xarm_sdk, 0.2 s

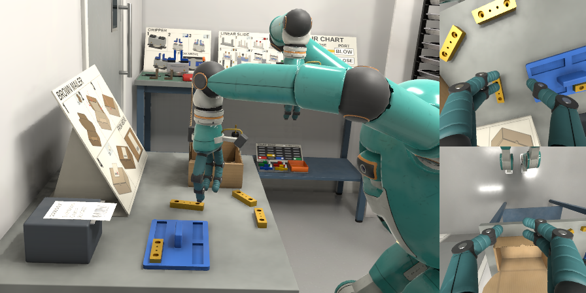R 365 -69 173, 0 0 -100, 0 100 0, 33, tips 0 -25 145, 12 25 146, -12 25 146. L 591 250 67, -1 -1 -100, 36 93 -1, 45, tips 0 32 145, 12 -30 146, -12 -30 146. Base. Camera 621 1230 451, -5 -96 -28, -100 4 5
right.set_servo_cartesian([365.4, -68.9, 173.2, 180.0, -0.1, 180.0])
right.set_gripper_position(222)
right.move_thumb(0.0, -25.4, 145.1)
right.move_index(11.5, 24.6, 146.2)
right.move_middle(-11.5, 24.6, 146.2)
left.set_servo_cartesian([591.0, 250.0, 66.6, -179.6, -0.1, 159.1])
left.set_gripper_position(302)
left.move_thumb(0.0, 32.0, 145.2)
left.move_index(11.5, -29.8, 146.4)
left.move_middle(-11.5, -30.0, 146.2)
base.move(0.0, 0.0, 0.0)

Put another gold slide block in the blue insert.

right.set_gripper_position(226)
right.move_thumb(0.0, -25.8, 145.0)
right.move_index(11.5, 25.0, 146.3)
right.move_middle(-11.5, 25.0, 146.3)
left.set_servo_cartesian([555.0, 212.3, 63.2, -178.5, -0.4, 145.0])
left.set_gripper_position(270)
left.move_thumb(0.0, 28.3, 144.9)
left.move_index(11.5, -25.9, 146.0)
left.move_middle(-11.5, -26.6, 145.9)
base.move(0.1, -0.1, 0.0)
